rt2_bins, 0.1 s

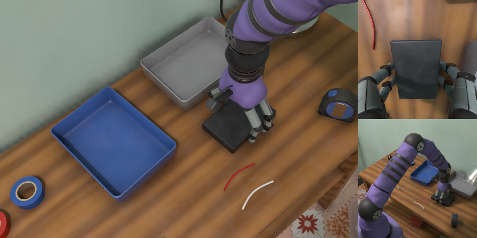R 568 -50 17, 0 0 -100, 100 8 0, 89, tips 18 -53 147, 18 52 148, -18 52 148, -18 -53 148. Camera 258 305 724, 46 -30 -83, -62 -78 -6

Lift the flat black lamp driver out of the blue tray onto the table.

0 128 128 128 128 128 128 69 128 128 128 128 128 128 128 128 128 128 128 128
